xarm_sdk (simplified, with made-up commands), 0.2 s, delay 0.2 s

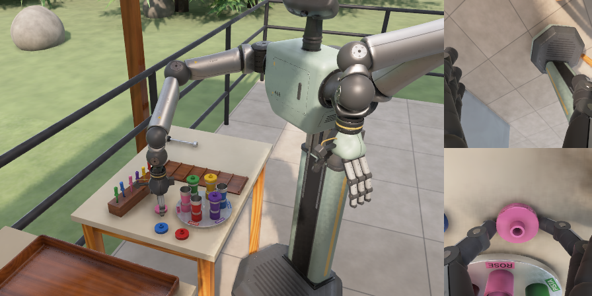R 572 -173 17, 0 -1 -100, -26 -97 0, 47, tips 0 -34 145, 23 98 134, 0 31 146, -23 101 130. L 336 449 437, 0 0 -100, 0 -100 0, 126, tips 0 76 145, 23 -74 147, 0 -74 147, -23 -74 147. Base. Camera 974 967 974, -44 -74 -50, -86 50 1
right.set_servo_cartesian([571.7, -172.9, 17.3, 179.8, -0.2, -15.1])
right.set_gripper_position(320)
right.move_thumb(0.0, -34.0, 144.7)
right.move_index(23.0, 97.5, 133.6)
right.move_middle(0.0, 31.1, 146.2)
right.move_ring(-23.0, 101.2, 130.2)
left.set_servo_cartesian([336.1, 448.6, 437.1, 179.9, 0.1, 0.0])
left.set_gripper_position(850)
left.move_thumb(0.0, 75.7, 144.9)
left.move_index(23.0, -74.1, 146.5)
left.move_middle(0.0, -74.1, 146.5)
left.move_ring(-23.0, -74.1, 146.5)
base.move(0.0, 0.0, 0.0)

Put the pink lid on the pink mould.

right.set_servo_cartesian([569.3, -173.0, 48.0, 179.2, -0.1, -8.1])
right.set_gripper_position(208)
right.move_thumb(0.0, -27.0, 143.7)
right.move_index(23.0, 90.1, 139.6)
right.move_middle(0.0, 21.1, 144.2)
right.move_ring(-23.0, 91.2, 138.5)
left.set_servo_cartesian([336.6, 448.4, 437.2, 179.9, 0.0, 0.0])
